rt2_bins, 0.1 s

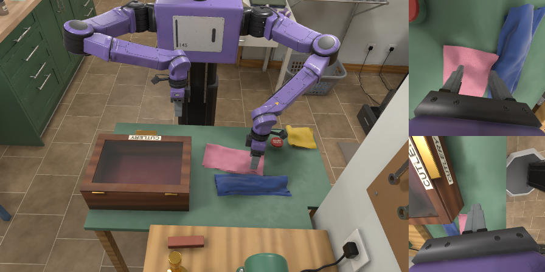R 359 -70 152, 18 -1 -98, -98 0 -18, 0. L 499 235 41, 13 -2 -99, 98 -13 13, 59. Base. Camera 1200 9 931, -68 2 -73, -1 100 4

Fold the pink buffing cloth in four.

0 128 128 128 128 129 129 255 125 130 128 129 133 127 95 128 128 128
